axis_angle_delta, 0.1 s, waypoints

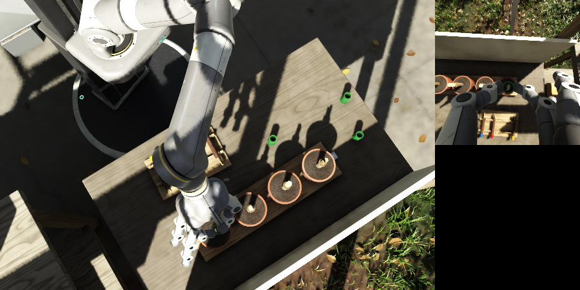R 656 -246 356, 46 -19 -87, -35 -94 2, 15, tips 0 -20 174, 30 99 175, 0 19 177, -30 101 174. Base. Camera 673 -256 1443, -12 15 -98, 78 62 -1

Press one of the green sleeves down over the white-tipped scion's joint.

position: -0.5 -1.0 -1.1; rotation: -0.13 -0.10 -0.99 3.0; gripper: 0.1; thumb: 0.0 3.0 -1.6; index: 0.0 0.0 0.0; middle: 0.0 -4.6 -2.8; ring: 0.0 0.6 -0.5
base: 0.0 0.0 0.0
